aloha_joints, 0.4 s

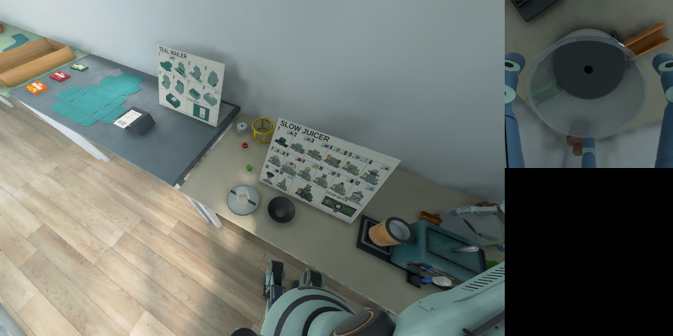R joints 53 52 59 8 64 -74, 373 -522 863, -1 0 -100, 95 31 -1, 142, tips 0 -82 147, 71 41 146, -71 41 146. Torso joints 228. Base. Camera 42 226 1462, 52 12 -85, 23 -97 0
[0.921, 0.912, 1.021, 0.146, 1.116, -1.294, 1.00, 0.000, -0.082, 0.147, 0.071, 0.041, 0.146, -0.071, 0.041, 0.146, 0.228, 0.000, 0.000, 0.000]

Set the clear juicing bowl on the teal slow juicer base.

[0.921, 0.911, 1.024, 0.146, 1.112, -1.294, 0.87, 0.000, -0.070, 0.147, 0.059, 0.034, 0.146, -0.060, 0.034, 0.147, 0.228, 0.000, 0.000, 0.000]
